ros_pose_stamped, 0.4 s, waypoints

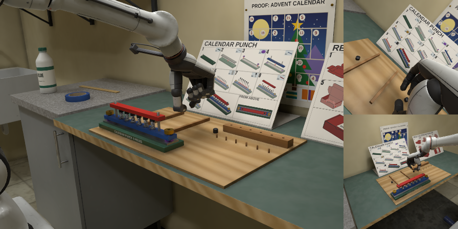R 651 -26 945, 3 0 -100, 98 19 3, 13, tips 24 42 155, 24 91 157, 9 61 105, -14 57 93, -31 56 84. Base. Camera -57 -750 1229, 63 72 -28, 74 -67 -5
pose: {position: {x: 0.6506, y: -0.0259, z: 0.9455}, orientation: {x: 0.636, y: 0.772, z: 0.011, w: 0.009}}
gripper: {position: 0.0131}
thumb: {thumb_x: 0.0243, thumb_y: 0.0419, thumb_z: 0.1548}
index: {index_x: 0.0244, index_y: 0.0912, index_z: 0.1566}
middle: {middle_x: 0.0091, middle_y: 0.0615, middle_z: 0.1054}
ring: {ring_x: -0.0139, ring_y: 0.0571, ring_z: 0.0934}
little: {little_x: -0.0306, little_y: 0.0556, little_z: 0.0844}
base: {forward: 0.0000, left: 0.0000, turn_left: 0.000}

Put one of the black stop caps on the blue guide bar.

pose: {position: {x: 0.7097, y: -0.0803, z: 0.9030}, orientation: {x: 0.599, y: 0.801, z: 0.014, w: 0.011}}
gripper: {position: 0.0134}
thumb: {thumb_x: 0.0244, thumb_y: 0.0418, thumb_z: 0.1548}
index: {index_x: 0.0241, index_y: 0.0913, index_z: 0.1566}
middle: {middle_x: 0.0090, middle_y: 0.0616, middle_z: 0.1055}
ring: {ring_x: -0.0139, ring_y: 0.0572, ring_z: 0.0936}
little: {little_x: -0.0304, little_y: 0.0556, little_z: 0.0844}
base: {forward: -0.0001, left: 0.0000, turn_left: 0.000}
